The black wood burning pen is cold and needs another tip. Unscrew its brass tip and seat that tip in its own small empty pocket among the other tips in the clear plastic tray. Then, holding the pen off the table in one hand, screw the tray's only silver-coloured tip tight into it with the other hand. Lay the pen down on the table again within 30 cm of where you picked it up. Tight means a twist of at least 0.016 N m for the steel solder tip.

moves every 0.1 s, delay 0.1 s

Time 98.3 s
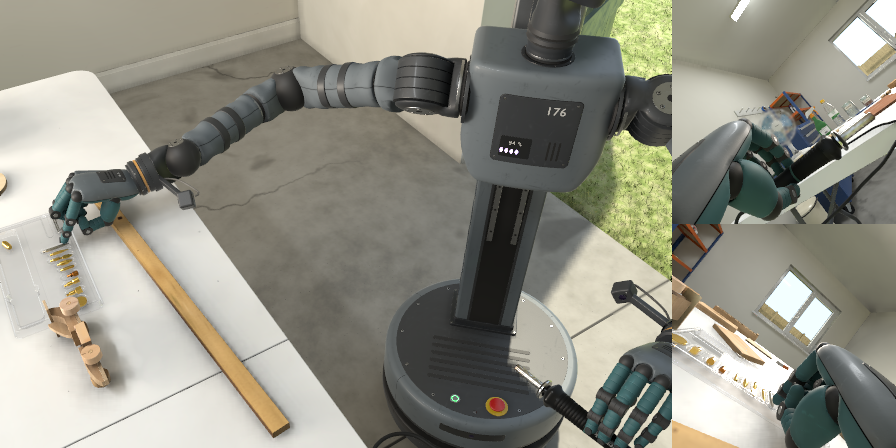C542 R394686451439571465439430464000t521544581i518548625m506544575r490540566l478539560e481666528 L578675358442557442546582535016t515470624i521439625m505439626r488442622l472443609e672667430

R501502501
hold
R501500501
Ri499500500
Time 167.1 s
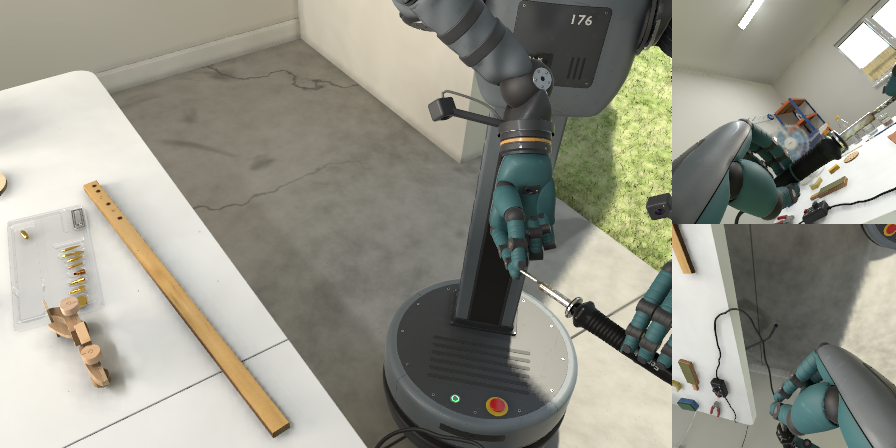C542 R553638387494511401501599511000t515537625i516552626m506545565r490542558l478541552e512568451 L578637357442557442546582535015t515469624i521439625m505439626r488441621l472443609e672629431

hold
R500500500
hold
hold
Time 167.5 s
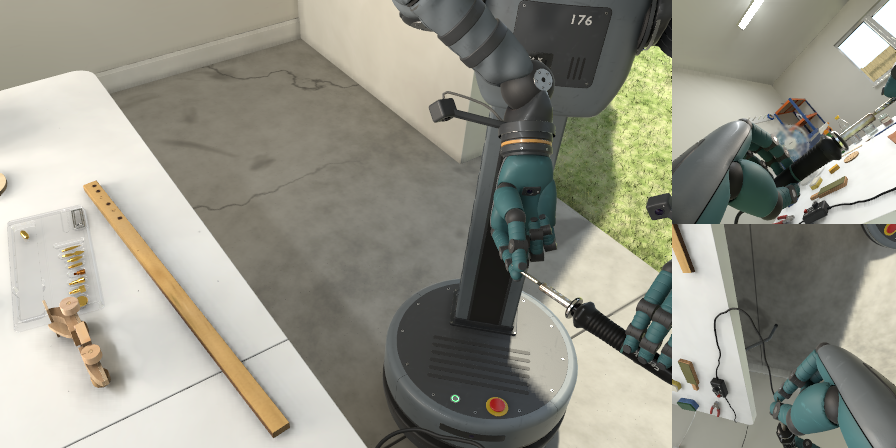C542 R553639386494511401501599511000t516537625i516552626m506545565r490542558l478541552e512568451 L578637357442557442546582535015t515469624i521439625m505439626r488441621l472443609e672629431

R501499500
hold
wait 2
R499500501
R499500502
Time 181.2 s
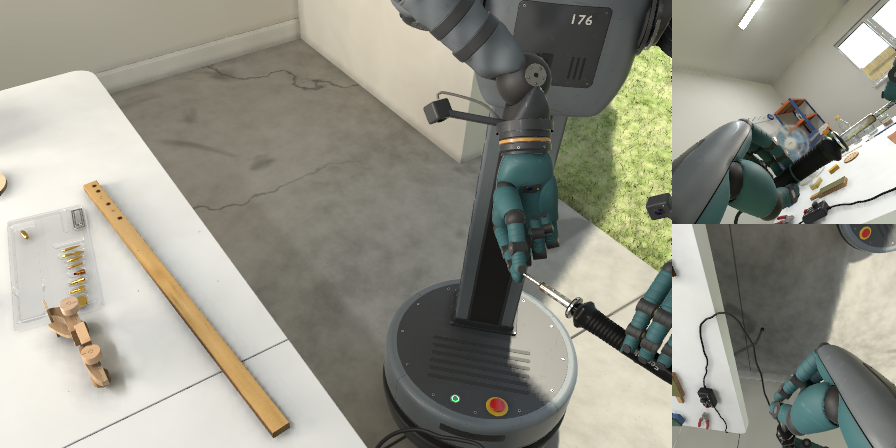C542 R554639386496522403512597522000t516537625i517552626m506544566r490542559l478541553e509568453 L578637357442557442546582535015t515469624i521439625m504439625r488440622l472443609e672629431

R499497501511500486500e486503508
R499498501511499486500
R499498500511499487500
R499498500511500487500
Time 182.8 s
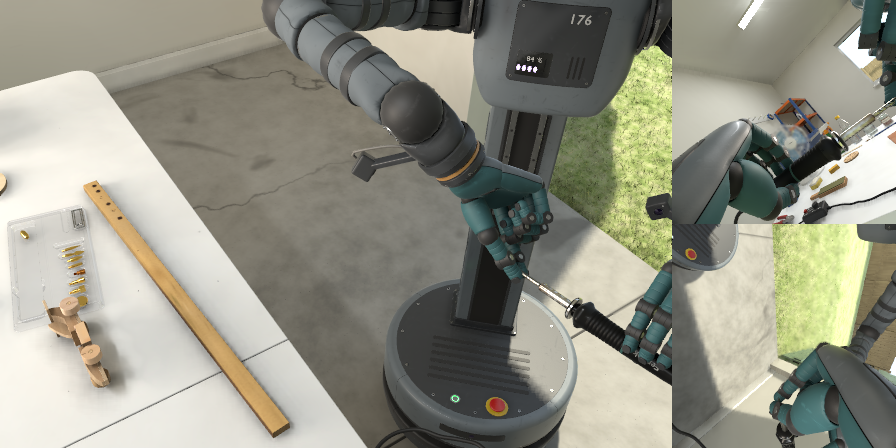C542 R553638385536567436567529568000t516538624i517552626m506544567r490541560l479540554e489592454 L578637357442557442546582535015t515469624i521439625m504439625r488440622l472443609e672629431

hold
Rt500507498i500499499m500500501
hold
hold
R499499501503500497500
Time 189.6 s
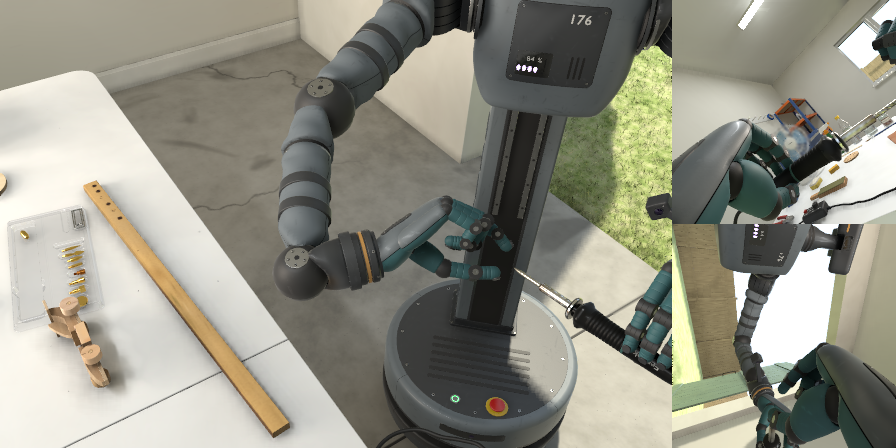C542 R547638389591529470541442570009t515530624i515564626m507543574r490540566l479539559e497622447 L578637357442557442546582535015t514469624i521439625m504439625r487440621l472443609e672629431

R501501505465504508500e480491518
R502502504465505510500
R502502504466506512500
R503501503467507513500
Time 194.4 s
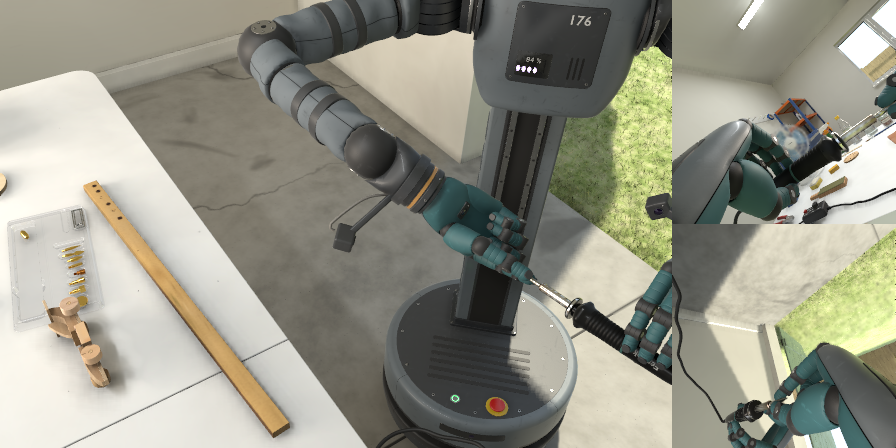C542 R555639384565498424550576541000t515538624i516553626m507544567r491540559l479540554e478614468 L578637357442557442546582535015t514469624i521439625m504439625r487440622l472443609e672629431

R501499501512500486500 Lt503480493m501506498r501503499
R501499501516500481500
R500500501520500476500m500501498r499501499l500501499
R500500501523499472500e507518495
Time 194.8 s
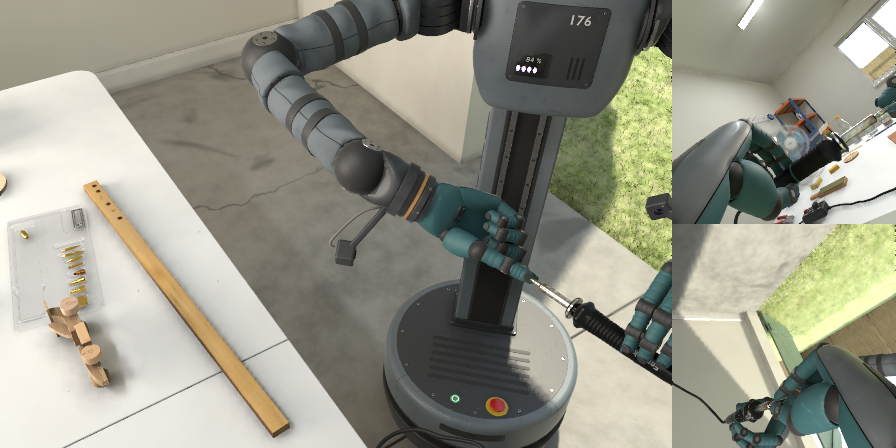C542 R555639384565499424563557553000t515538624i516553626m507544564r491541558l479541552e479618467 L578637357442557442546582535015t515469624i521439625m504439626r488440621l472443609e672629431

R500500501525499470500
R500500501525499470500r500501499
R501499502525500470500
R501499502525500470500
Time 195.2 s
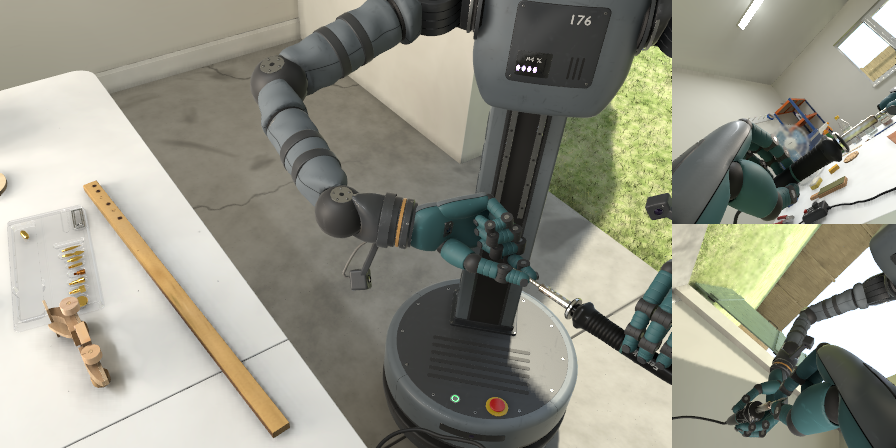C542 R555639384565499424576502565000t514538624i516553626m507545563r490542557l478542551e483627465 L578637357442557442546582535015t515469624i521439625m504439626r488440621l472443609e672629431

R500500501525499471500
R500500501525499470500
R501499501525500470500
R501499501525500471500
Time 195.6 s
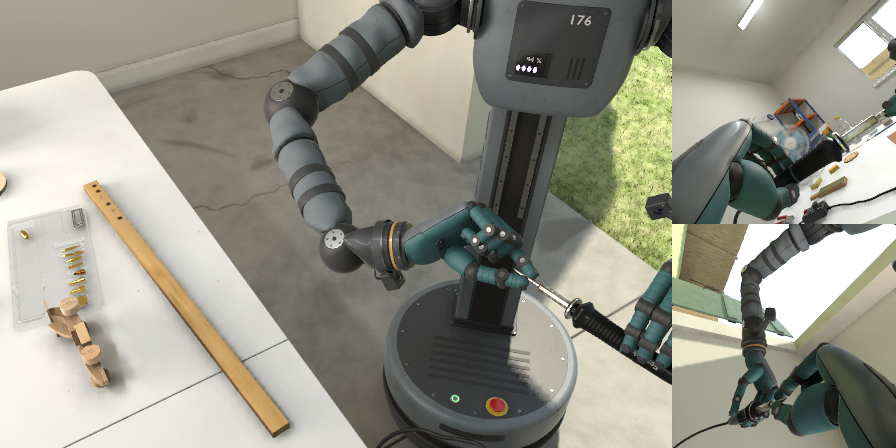C542 R555639384565499424563445555000t514538624i516553626m507545563r490542556l478542551e486637466 L578637357442557442546582535015t515469624i521439625m504439626r488440621l472443609e672629431

R500499502524500471500
R500500502524500470500
R500500501525500470500e507517510
R500500501525499470500
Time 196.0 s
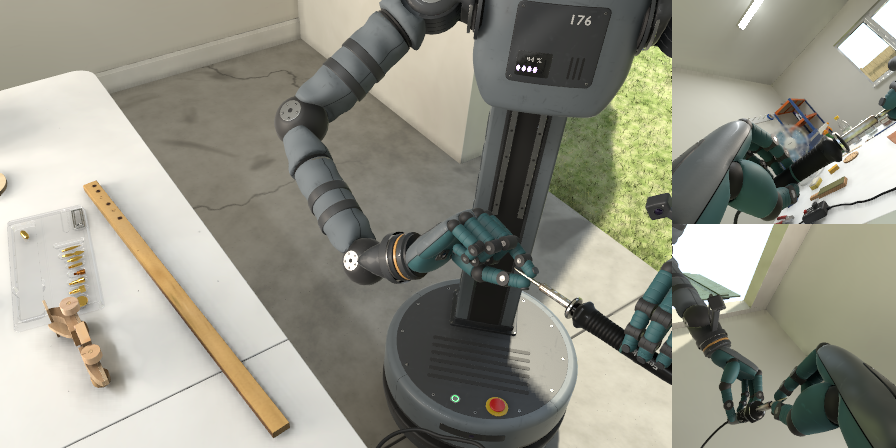C542 R555639384565498424522405521000t514538624i516553626m507545563r490542556l478542551e490647471 L578637357442557442546582535015t515469624i521439625m504439626r488440621l472443609e672629431

R500500501525499470500
R500499501525500471500
R500499501525500471500
R500500502524500471500
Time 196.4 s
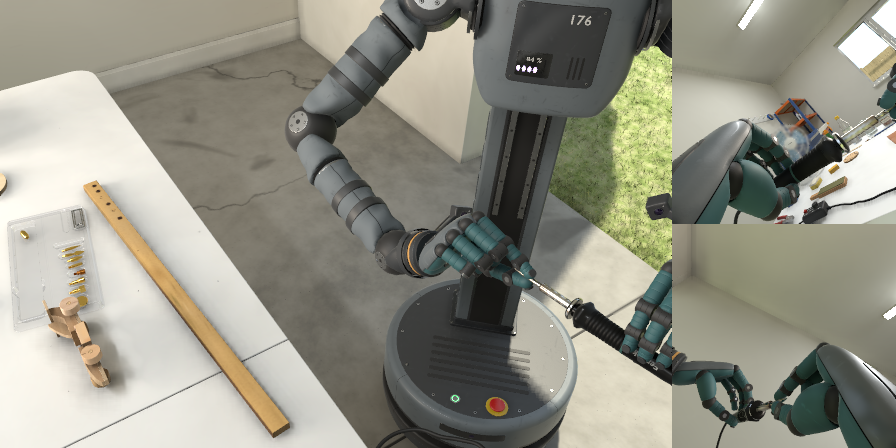C542 R555639384565498424483402487000t514538624i516553626m507545563r490542556l478542551e493653477 L578637357442557442546582535015t515469624i521439625m504439626r488440621l472443609e672629431

R500500502522500474500e513516514
R500499501518499479500t503509498r500501499
R500499501513499485500
R500500501509500489500
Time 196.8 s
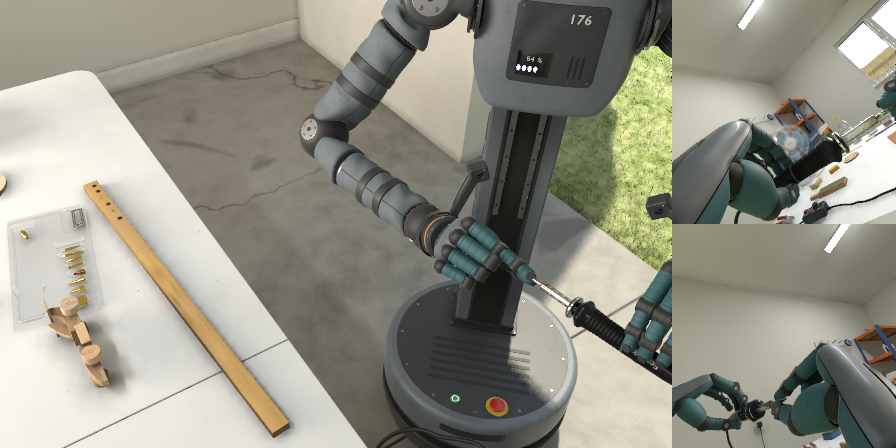C542 R555639384565498424447428456000t514538624i516553626m507545563r490542556l478542551e499661484 L578637357442557442546582535015t515470624i521439625m504439626r488440621l472443609e672629431

R500500501505501494500
hold
R500499501500500500500
hold
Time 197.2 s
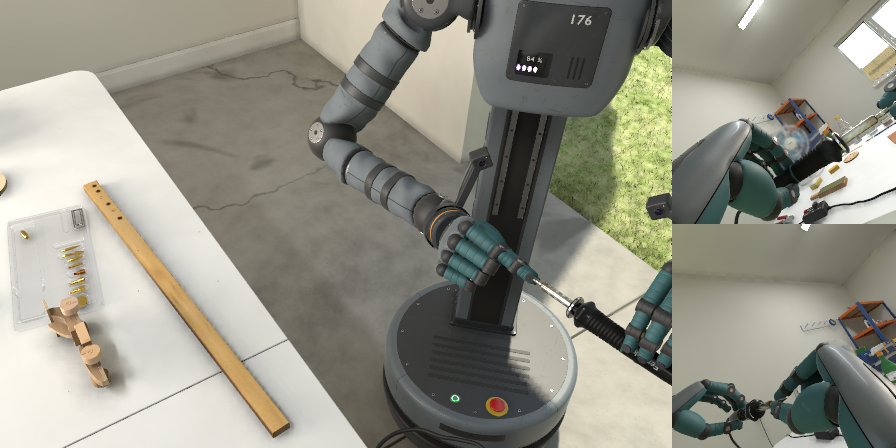C542 R555639384565498424441435452000t515538625i516553626m507545563r490543556l478542551e500663485 L578637357442557442546582535015t515470624i521439625m504439626r488440621l472443609e672629431

R499500501
hold
Rt502505499i501495499 Lt504480493r500502499
Rt499500500i500499500
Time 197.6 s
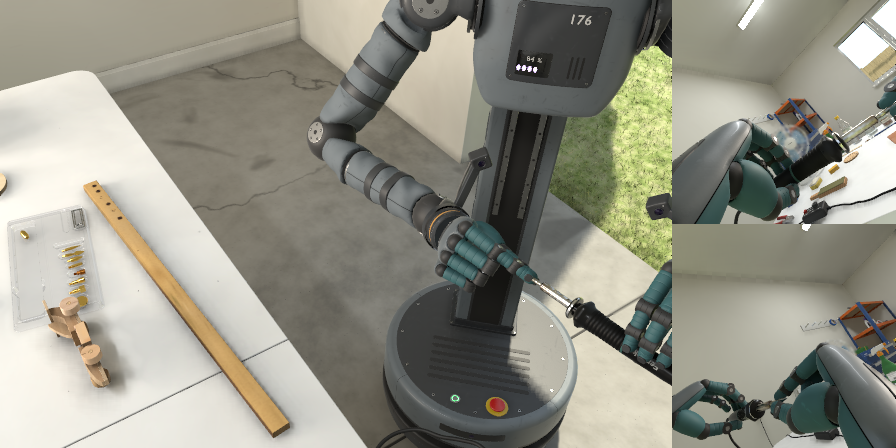C542 R555639384565498424441435452000t515538625i516553626m507545563r490543556l478542551e500663485 L578637357442557442546582535015t515470624i521439625m504439626r488440621l472443609e672629431

Rt500499500i500501500
Rt500498500i500501500
Rt501498500i500504500
Rt501498500i499505500
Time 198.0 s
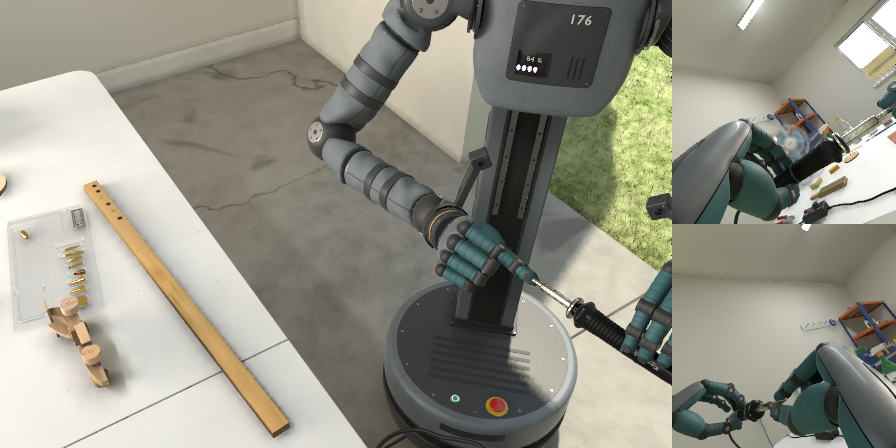C542 R555639384565498424441435452000t514535625i517553626m507545563r490543556l478542551e500663485 L578637357442557442546582535015t515470624i521439625m504439626r488440621l472443609e672629431

Rt501493499i498514499m500499504r500499504l500499501
Rt500493499i497520499m500498507r500499503l501498505
Rt500495499i498515498m500499506r500498507l500499504
Rt500499500i500503499r500499504l500499503
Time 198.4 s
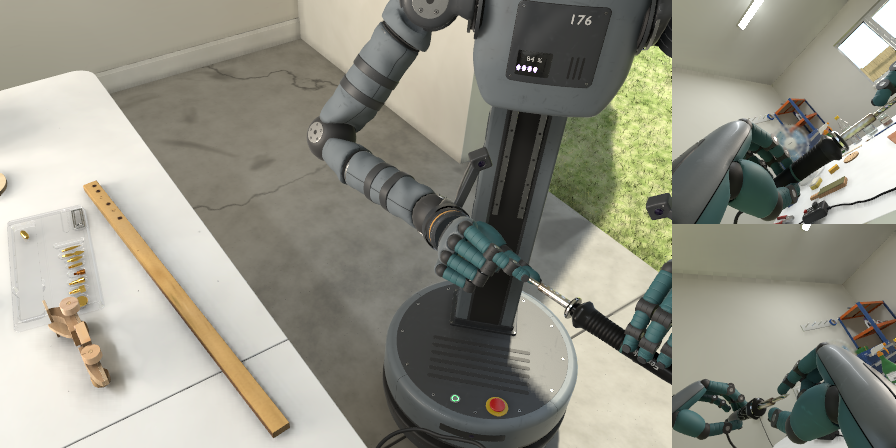C542 R555639384565498424441435452011t515529624i515567625m507543568r490542559l479540554e500663485 L578637357442557442546582535015t516469624i521439625m504439626r488440621l472443609e672629431

Ri500495500m500500502l500500502
Ri501494500m500500502r500500502
Rl500500502
Rm500500502r500500502 Lr500501500
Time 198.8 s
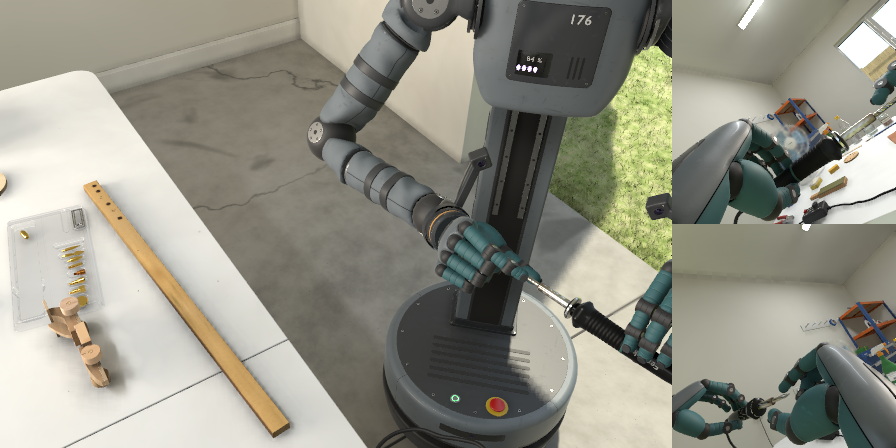C542 R555639384565498424441435452010t515529624i515565625m507543571r490541564l478540557e500663485 L578637357442557442546582535015t516469624i521439625m504439626r488440621l472443609e672629431

R498499504m500500502r500500502l500500502
R494499509m500500502
R490500512m499501502r500500502l501500501
R489500513
R492500509493500508500l501499501e487490502
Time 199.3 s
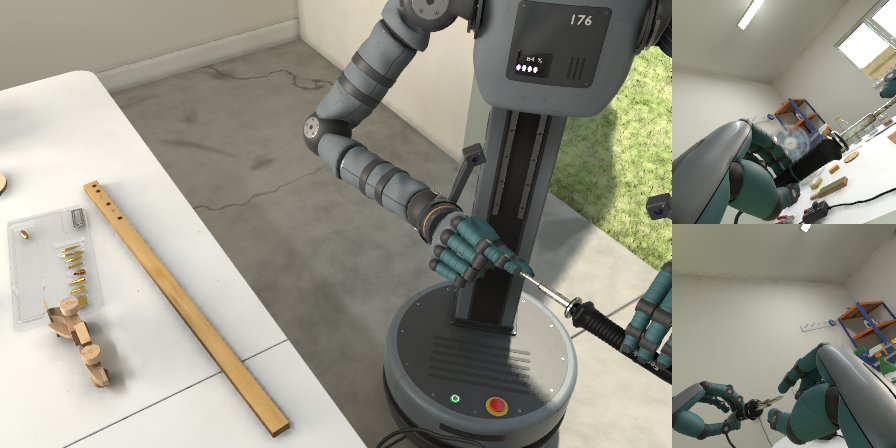C542 R552639388565499424441435452010t515529624i515565625m506543573r490541566l478540559e497661490 L578637357442557442546582535015t516469624i521439625m504439626r488440621l472443609e672629431

R496499504481501521500e484483488
R499499501473501532500e484480479
R501499501469500537500
R501499502466500540500
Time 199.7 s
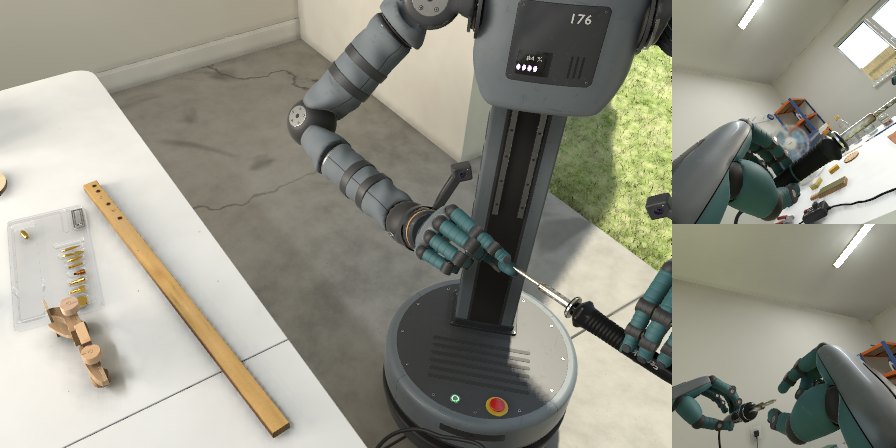C542 R550639389564498423463412471010t515529624i515565625m506543574r490541566l479539560e491655485 L578637357442557442546582535015t516469624i521439625m504439626r488440621l472443609e672629431

R501499502465500542500
R501500502465501542500
R501500502465501541500
R501500502465500541500
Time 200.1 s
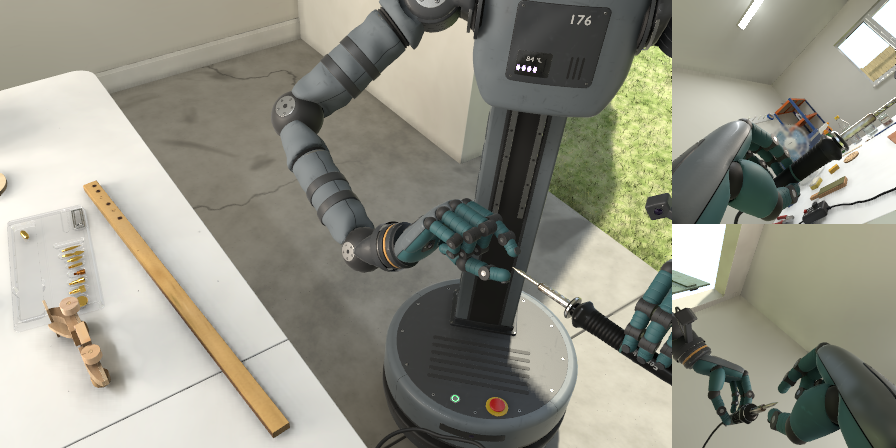C542 R550639389564498423531409528010t515529624i515565625m506543574r490541566l479539560e486644475 L578637357442557442546582535015t516469624i521439625m504439626r488440621l472443609e672629431

R501500501465500541500
R501500501466501541500e489470490
R500499501466501541500
R500499502465501541500
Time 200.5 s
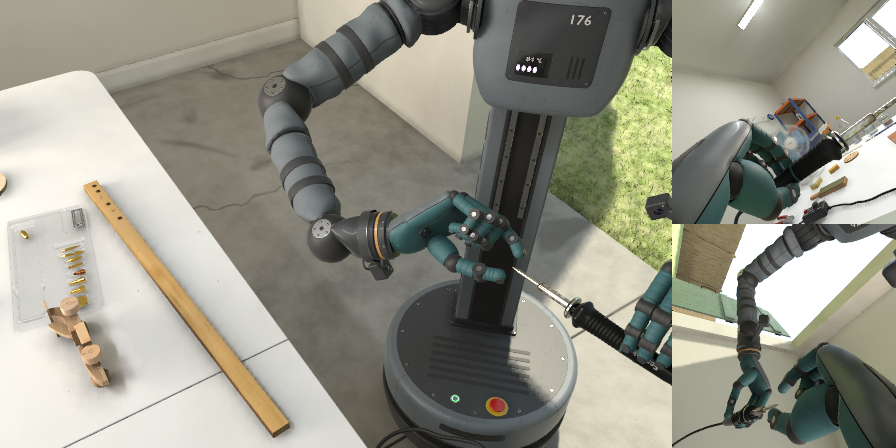C542 R550639389564498424570460560010t515529624i515565625m506543574r490541566l479539560e482635471 L578637357442557442546582535015t516469624i521439625m504439626r488440621l472443609e672629431

R500500502465501541500
R500500501466501542500 Lt502480493
R501500501466501542500
R500500501469500537500
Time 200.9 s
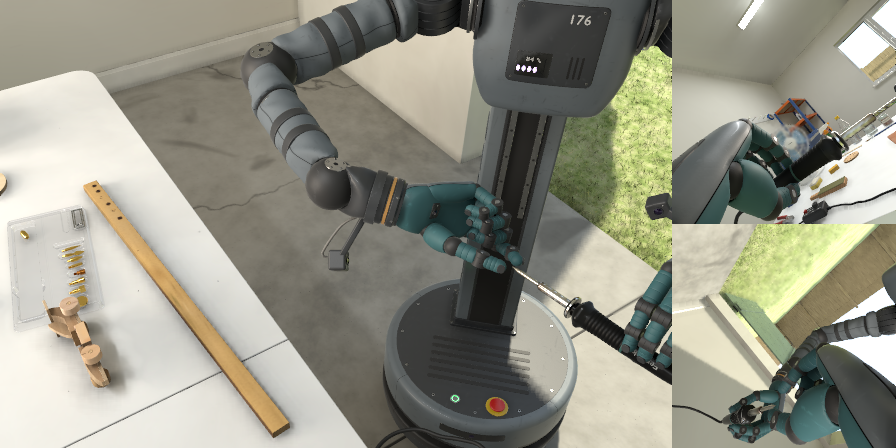C542 R550639389564498423570541558010t515529624i515565625m506543574r490541566l479539560e478623472 L578637357442557442546582535015t516469624i521439625m504439626r488440621l472443609e672629431

R500499501482500522500
hold
hold
R500501501500500500500
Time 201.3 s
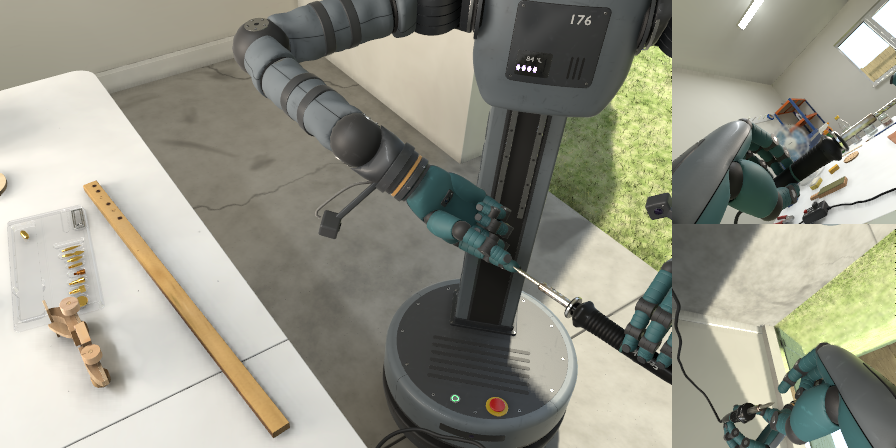C542 R550639389565498424549577540010t515529624i515565625m506543574r490541566l479539560e476616474 L578637357442557442546582535015t515469624i521439625m504439626r488440621l472443609e672629431

hold
hold
R505499496
R509499490
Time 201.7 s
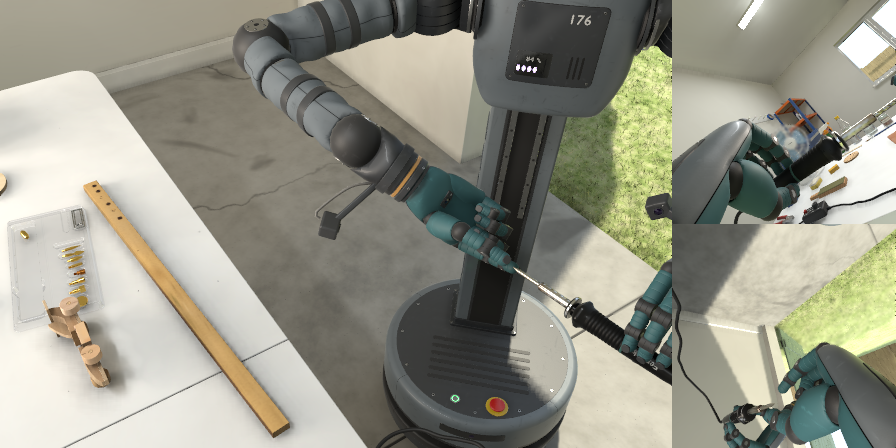C542 R550639389565498424549577540010t515529624i515565625m506543574r490541566l479539560e476616474 L578637357442557442546582535015t515469624i521439625m504439626r488440621l472443609e672629431

R510499488501499500500
R509500491
R506499496500500500500
hold
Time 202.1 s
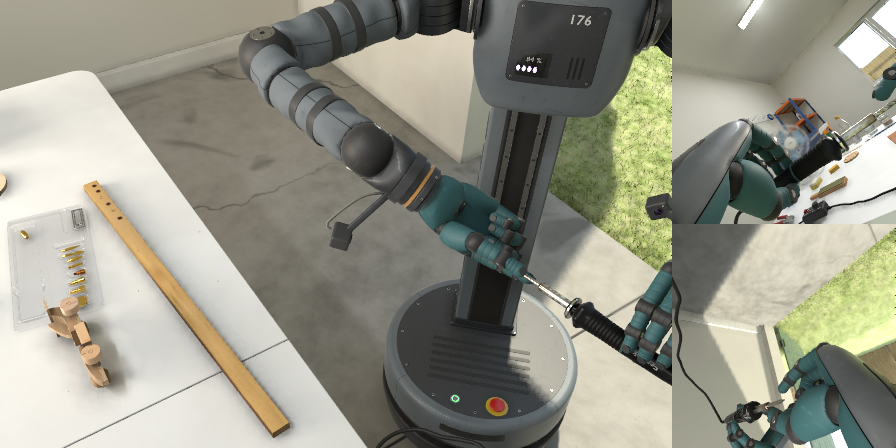C542 R554639384565499424549577541010t515529624i515565625m506543574r490541566l479539560e479617468 L578637357442557442546582535015t515469624i521439625m504439626r488440621l472443609e672629431

hold
Rt500503500i500499500
Rt500505500i500496500
Rt500505500
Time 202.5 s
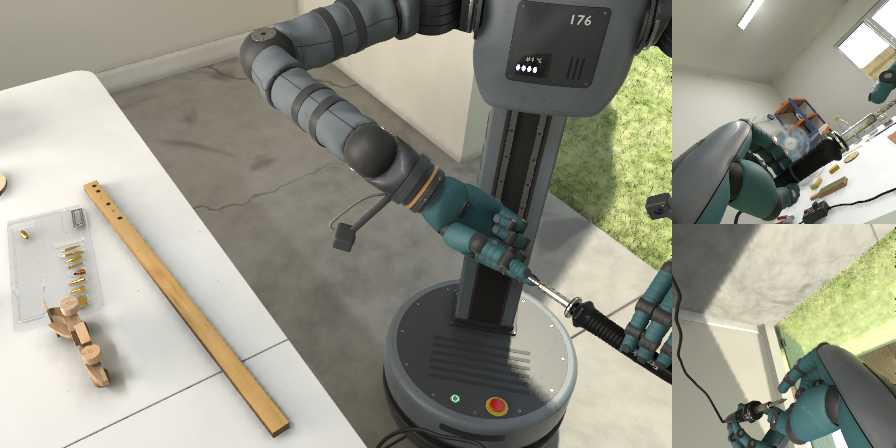C542 R555639384565499424549577541010t515530624i516565625m506543574r490541566l479539560e479616468 L578637357442557442546582535015t515469624i521439625m504439626r488440621l472443609e672629431

Rt500505500i500496500
Rt500505500i500496500
Rt500505500i500496500
Rt500505500i500496500
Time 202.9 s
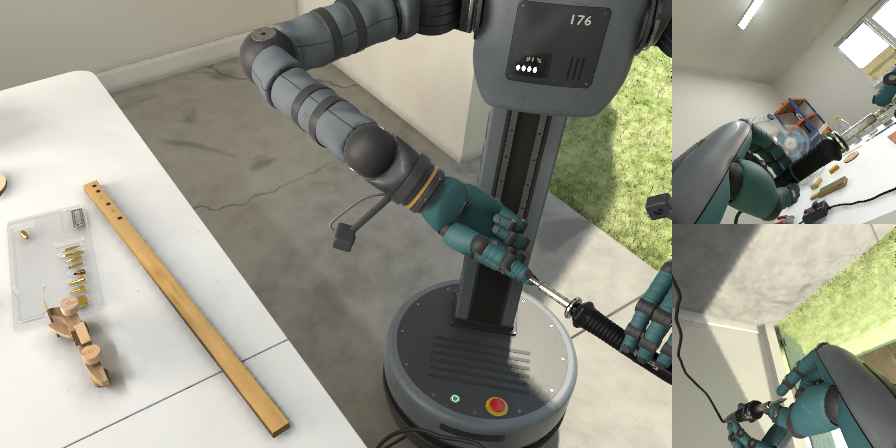C542 R555639384565499424549577541000t515537625i516559625m506544574r490541566l479539560e479616468 L578637357442557442546582535015t515469624i521439625m504439626r488440621l472443609e672629431

Rt500505500i501496500
Rt500505500i501496500
Rt500503499i500498499
Rt501507498i501494498m500500499r500500498l500501499
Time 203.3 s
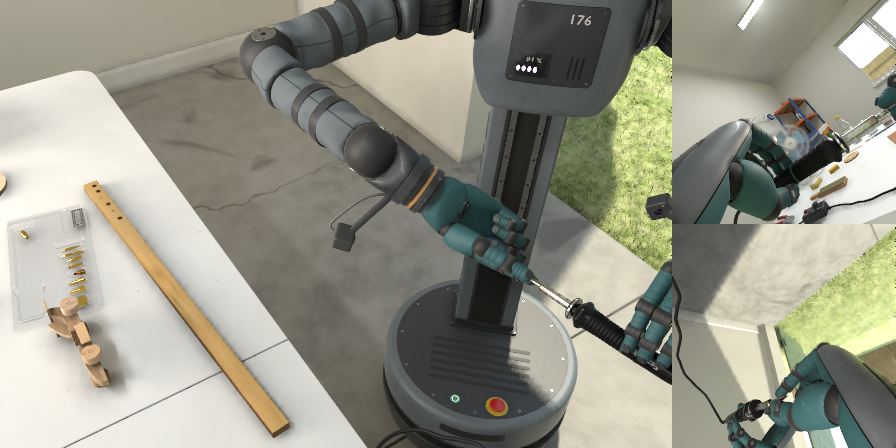C542 R555639384565499424549577541000t515540625i516557626m506544574r490541566l479539560e479616468 L578637357442557442546582535015t515469624i521439625m504439626r488440621l472443609e672629431

Rt501509496i501491496m501500497r500500497l500500497
Rl501500497
Rt500509497i501491497m500500497r500500497l501500497
Ri501492498m500500497r500500497l501501497
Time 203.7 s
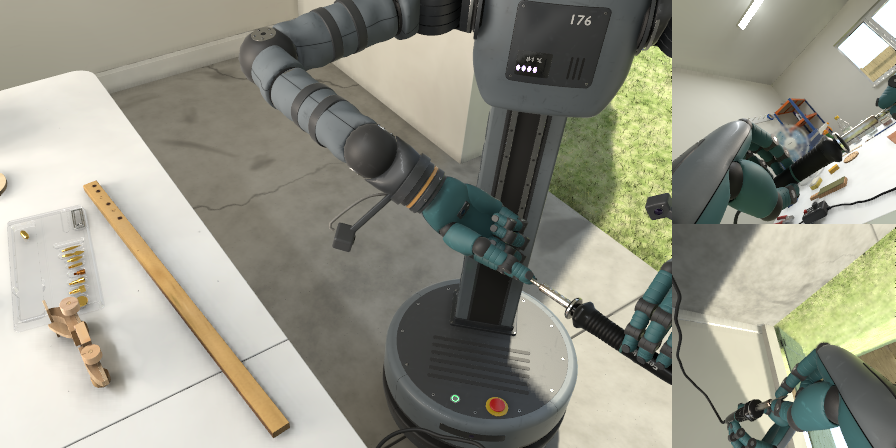C542 R555639384565499424549577541000t515540624i516556625m507544572r490541564l479539557e479616468 L578637357442557442546582535015t515469624i521439625m504439626r488440621l472443609e672629431

Rt501510497m500500497
Rm500500497r500500497l500500498
Rm500500497l500500498
R500500501503500496500m500500497r499500497l500500498
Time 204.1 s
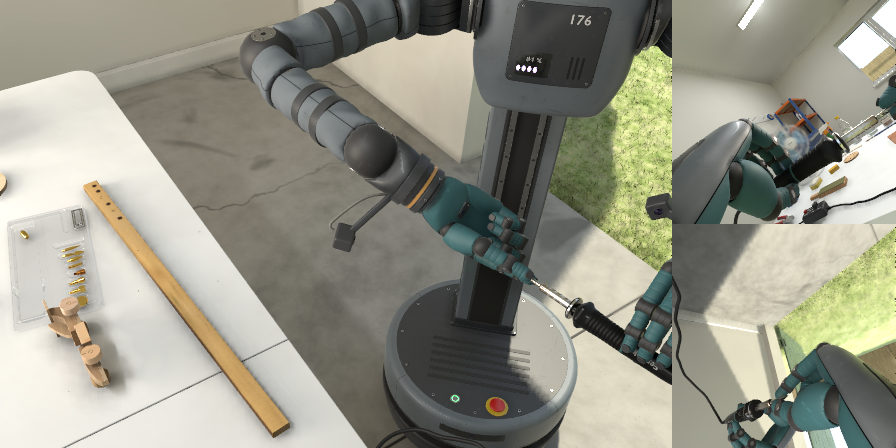C542 R555639384565499424549577541000t515541624i516556626m506544567r491540560l479540554e479616468 L578637357442557442546582535015t515469624i521439625m504439626r488440621l472443609e672629431

R500500501507500491500
R500500501512500486500m500500497r500501498l500501498
R500499501516500481500
R500500501520499476500
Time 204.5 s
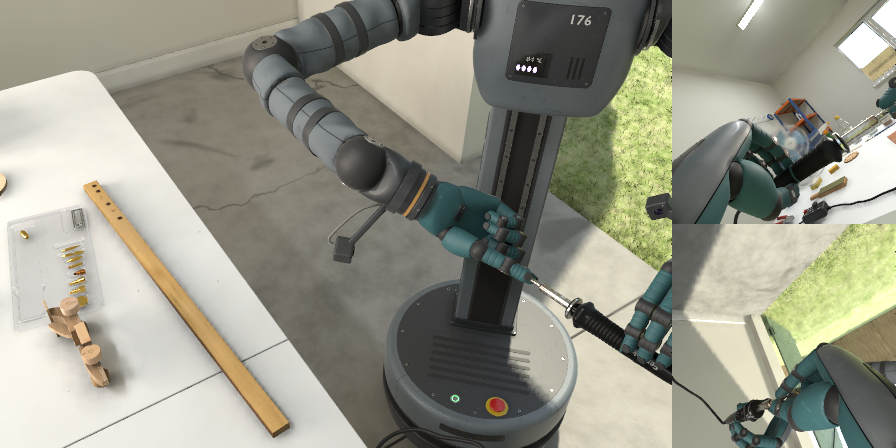C542 R554639384565499424563557553000t515541624i516556626m507544564r490541557l479541552e480621467 L578637357442557442546582535015t515469624i521439625m504439626r488440621l472443609e672629431

R501500501524499472500m500501499r499501499l500501499
R500499501525500471500
R500499502525500470500
R501499502525499470500t502509497r500501499
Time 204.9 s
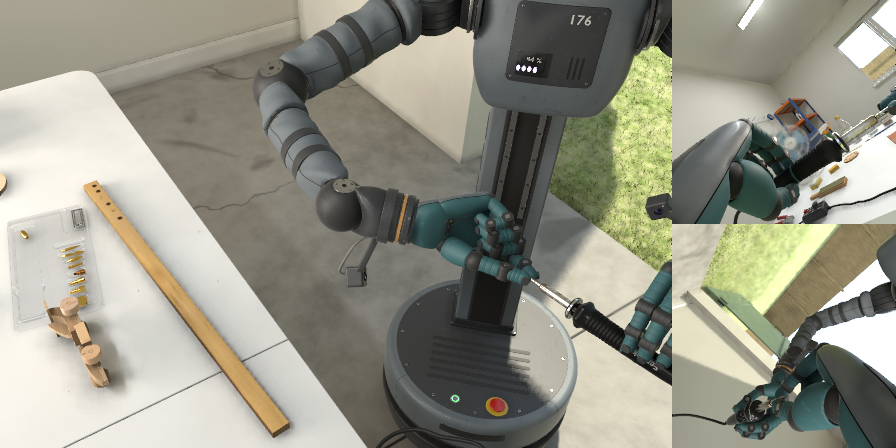C542 R554639384565499424576510565000t515541624i516556626m507545563r490542557l478542551e482628466 L578637357442557442546582535015t515469624i521439625m504439626r488440621l472443609e672629431

R501500501525499471500
R500500501525500471500e509518500
R500499501525500470500
R500499501525500470500
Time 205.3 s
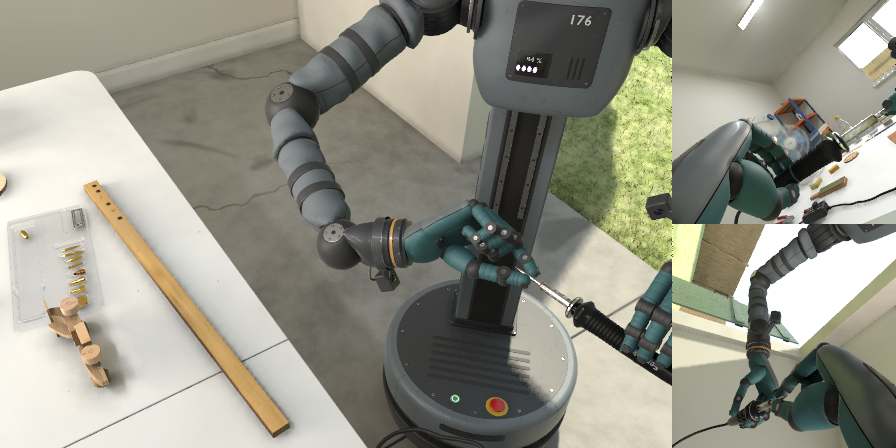C542 R554639384565499424566452557000t515541624i516556626m507545563r490543556l478542551e486636466 L578637357442557442546582535015t515469624i521439625m504439626r488440621l472443609e672629431

R500500501525500470500
R500500502525500471500
R501499502525500471500
R501499501525500470500
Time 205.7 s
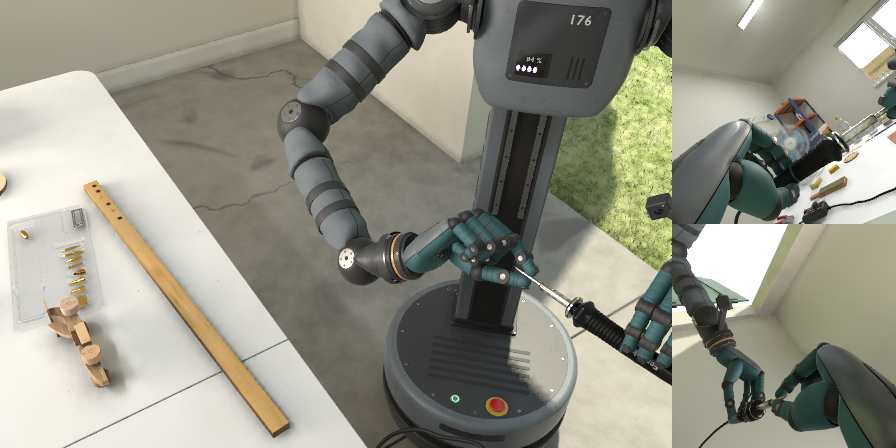C542 R554639384565499424533410530000t515541624i516556626m507545563r490543556l478542551e490645470 L578637357442557442546582535015t515469624i521439625m504439626r488440621l472443609e672629431

R500500501525500470500
R500499501525500471500 Lm500507497
R500499501525500471500e509516515
R500500501525500470500
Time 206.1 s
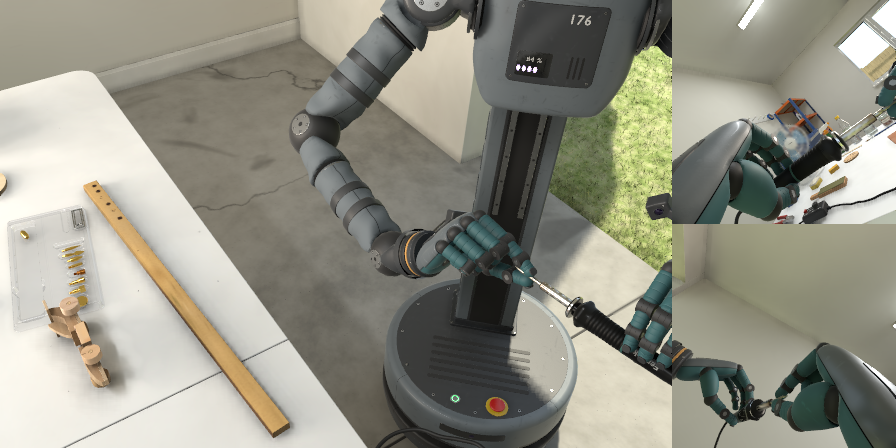C542 R555639384565499424489401492000t515541624i516556626m507545563r490543556l478542551e494654477 L578637357442557442546582535015t515469624i521439625m504439626r488440621l472443609e672629431

R500500501524500471500
R500499502521499475500
R500499501518500479500
R499500501514500484500
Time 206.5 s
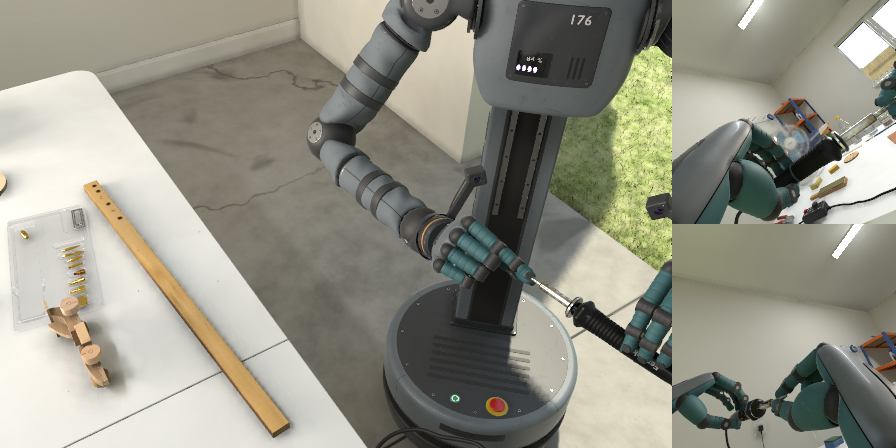C542 R555639384565499424452422460000t515541624i516556626m507545563r490543556l478542551e500662485 L578637357442557442546582535015t515469624i521439625m504439626r488440621l472443609e672629431

R500500502509500489500
R500499501504500494500
hold
R499499501500500500500
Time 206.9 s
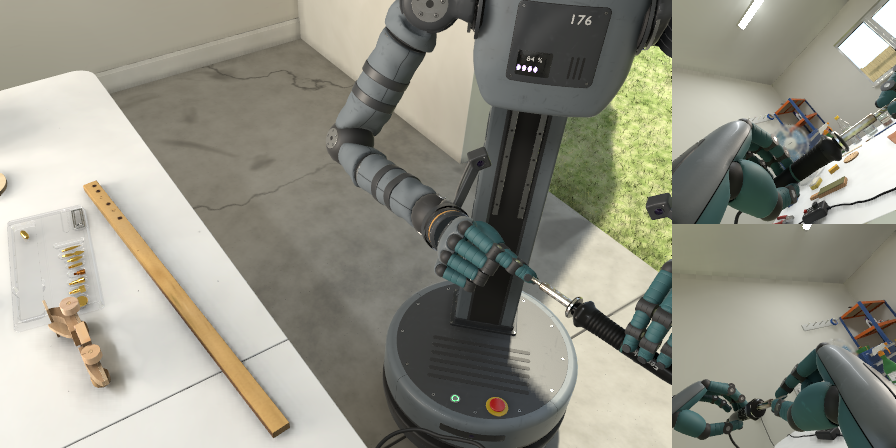C542 R555639384565498424442435451000t515541624i516556626m507545563r490543556l478542551e508668490 L578637357442557442546582535015t515469624i521439625m504439626r488440621l472443609e672629431

hold
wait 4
R499500501
hold
hold
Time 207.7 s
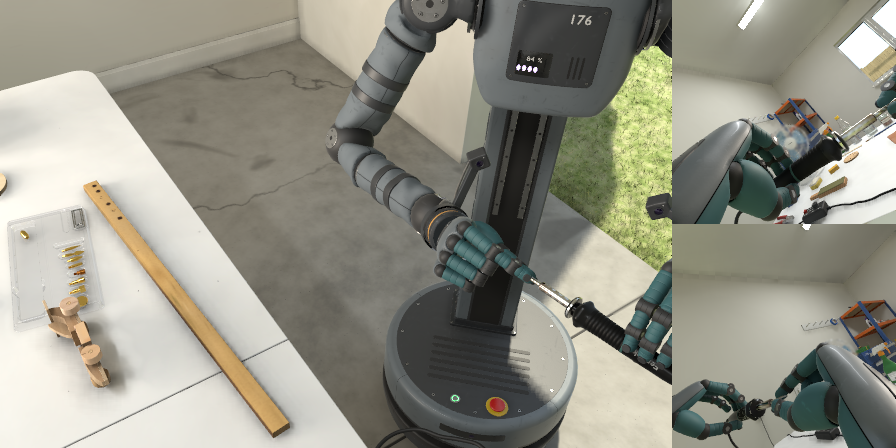C542 R554639384565498424442435451000t515541625i516556626m507545563r490543556l478542551e508668489 L578637357442557442546582535015t515469624i521439625m504439626r488440621l472443609e672629431

hold
Rt502504499i501496499
Rt499500500i500499500
Rt500499500i500501500
Rt500499500i500502500
Rt501498500i500502500
Rt500497500i499503500
Rt500491500i499508500m500498503r500500503l500499503
Ri499506500m500498505r500499504
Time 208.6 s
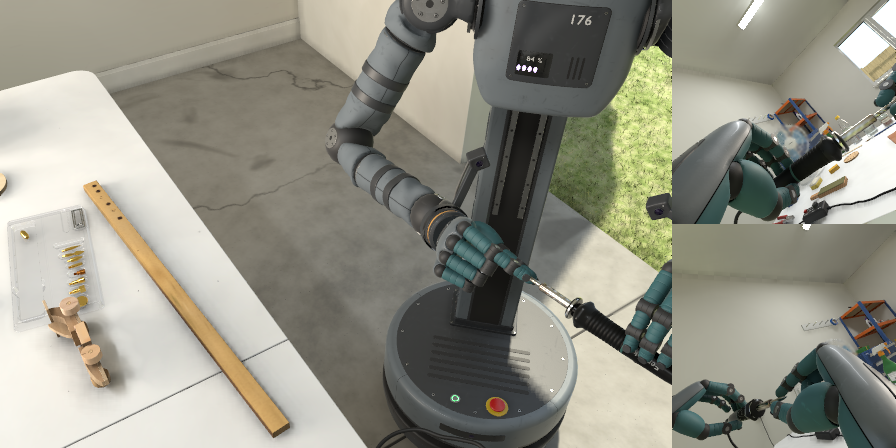C542 R554639384565498424442435451000t515537625i516559626m507545563r490543556l478542551e508668490 L578637357442557442546582535015t515469624i521439625m504439626r488440621l472443609e672629431

Rm500499508r500498507l501498506
Rl500499503
Rm500500504r500500504
Rm500500502r500500502l500500502
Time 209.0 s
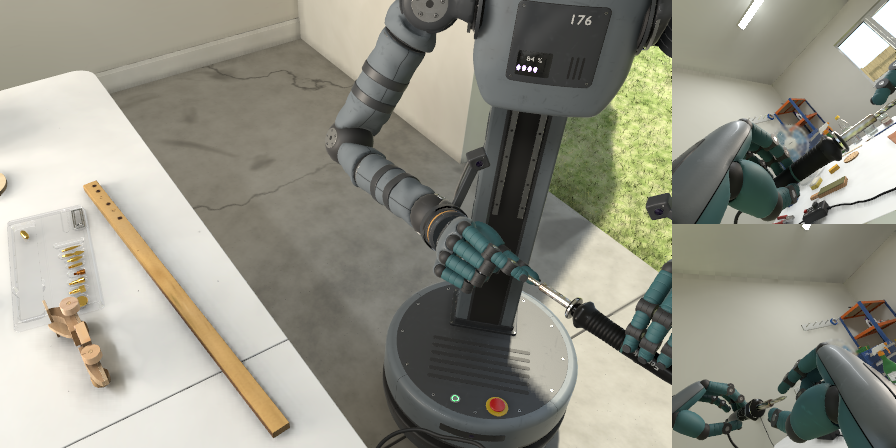C542 R554639384565498424442435451009t515530625i515565626m507543571r490540563l478540556e508668490 L578637357442557442546582535015t515469624i521439625m504439626r488440621l472443609e672629431

Rm499500502r500500502
Rm499500502
Rr500500502l500500502
hold
Rm500501501l501500501
Rl501500501
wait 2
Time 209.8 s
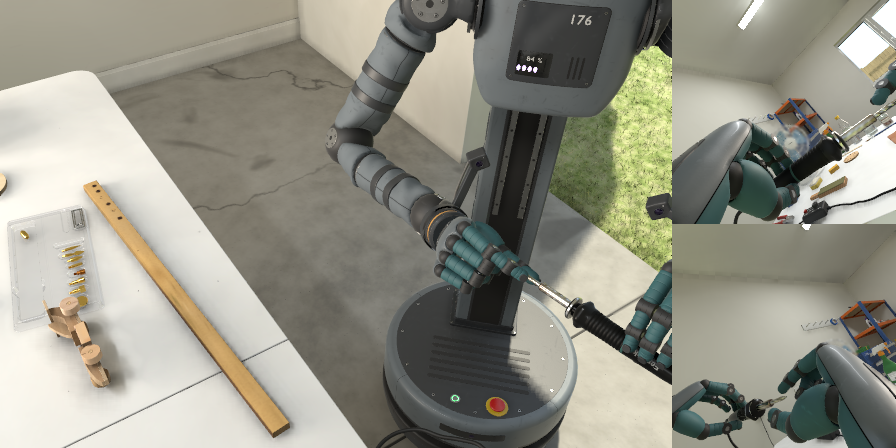C542 R554639384565498424442435451010t515530625i515565626m506544574r490541567l479539560e508668490 L578637357442557442546582535015t515469624i521439625m504439626r488440621l472443609e672629431

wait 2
R497499504
R493499508
R491500512
R490500513
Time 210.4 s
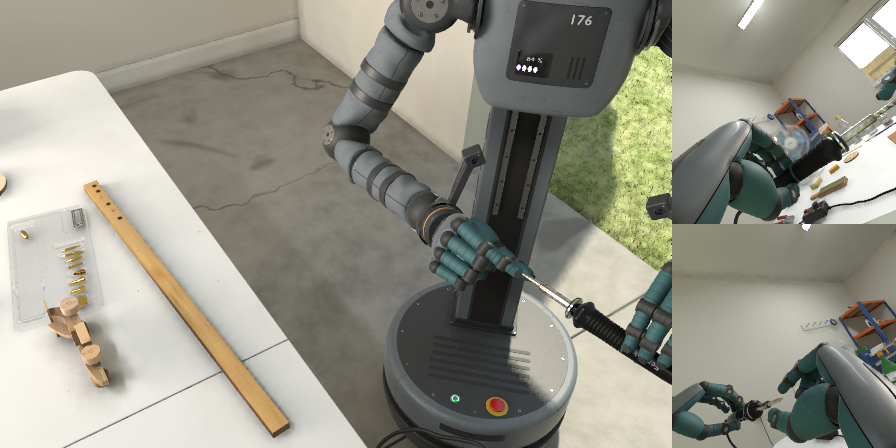C542 R552639387565498424442435451010t515530625i515565626m506544574r490541567l479539560e505667492 L578637357442557442546582535015t515469624i521439625m504439626r488440621l472443609e672629431

R492500509494501508500e478486499
R496499504482501522500e469476482
R498499501472500532500e471473474
R500499501468500537500
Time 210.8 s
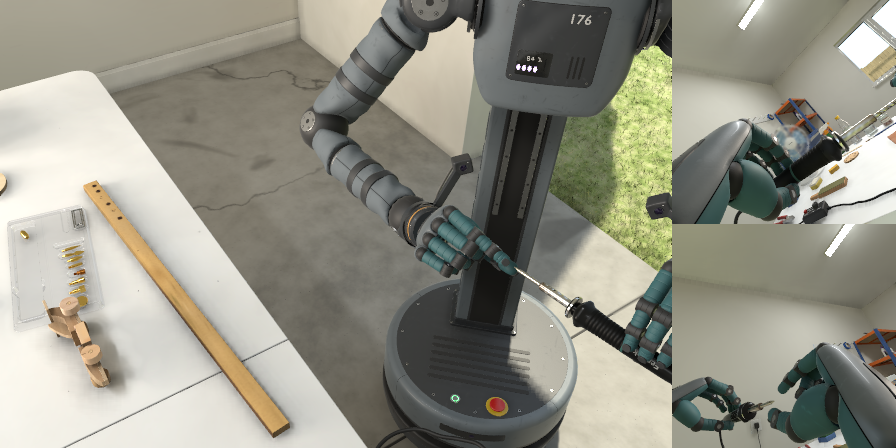C542 R550639389565499424464412471010t515530625i515565626m506544574r490541567l479539560e494658488 L578637357442557442546582535015t515469624i521439625m504439626r488440621l472443609e672629430

R501499502466500540500
R501500502465500541500
R501500502465500541500
R501500502465500541500
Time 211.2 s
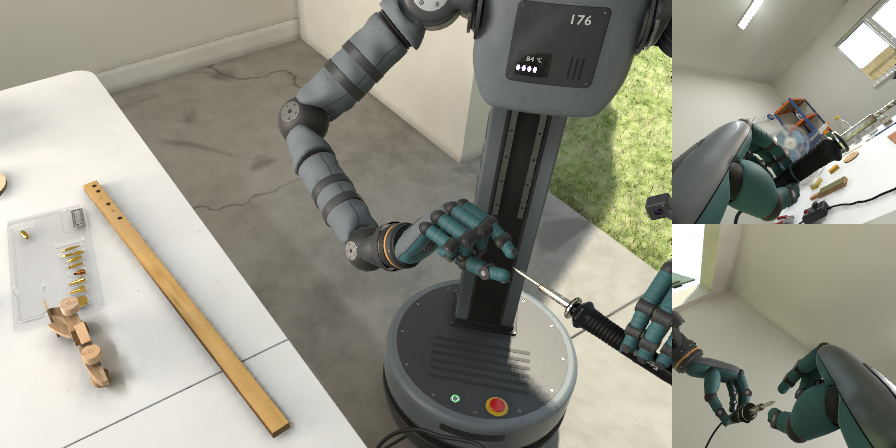C542 R550639389565498424523405522010t515530625i515565626m506544574r490541567l479539560e488649477 L578637357442557442546582535015t515469624i521439625m504439626r488440621l472443609e672629431

R501500501465501541500
R501500501465501541500e489472484
R501499502465500541500
R500499501465500541500
